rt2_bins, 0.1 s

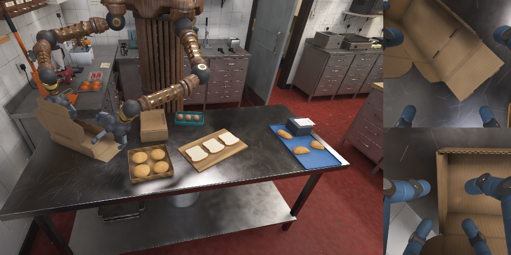R 684 -326 992, -1 -9 -100, 81 59 -6, 75, tips 0 -47 179, 48 0 179, 0 48 179, -47 0 179. L 749 42 1029, -14 -66 -74, -97 25 -4, 170, tips 0 96 179, 92 0 179, 0 -93 179, -96 0 179. Base. Camera 1481 673 1723, -78 -19 -59, -26 96 4

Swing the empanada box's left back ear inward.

0 130 139 127 131 128 128 158 128 128 128 128 128 128 128 128 128 128 128 128 128 128 128 127 128 127 42 128 128 128 128 128 128 128 129 128 128 128 128 128 128 128
